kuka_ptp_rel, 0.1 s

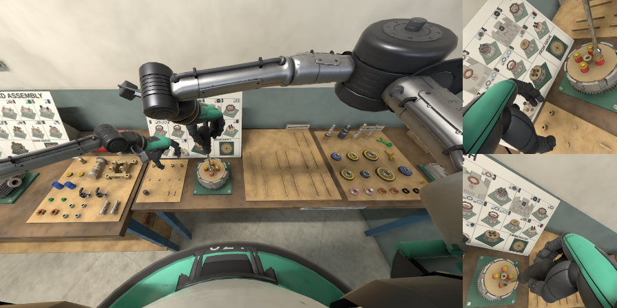R joints 97 8 -95 104 63 -104 118, 404 60 275, 0 -1 -100, 90 -43 0, 24, tips 15 27 124, 21 65 125, 4 66 125, -12 61 122, -27 63 110. L joints 63 70 -85 111 68 -38 10, 446 216 113, -2 0 -100, -80 60 1, 60, tips 15 -9 124, 23 -84 126, 6 -84 125, -10 -41 66, -21 -39 59. Torso joints 410. Base. Head -3 51. Camera 80 -3 594, 62 -3 -78, -5 -100 0

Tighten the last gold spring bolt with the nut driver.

R: PTP_REL {A1 -0.05, A2 -0.05, A3 -0.13, A4 -0.10, A5 -0.04, A6 0.12, A7 0.01}
R: GRIP(9.4)
R: SET_thumb({thumb_x -0.5, thumb_y -5.6, thumb_z 0.6})
R: SET_index({index_x 0.2, index_y 3.4, index_z 0.8})
R: SET_middle({middle_x 0.0, middle_y 2.5, middle_z 0.5})
L: PTP_REL {A1 -0.08, A2 -0.09, A3 -0.04, A4 -0.17, A5 0.01, A6 0.10, A7 -0.08}
L: GRIP(60.1)
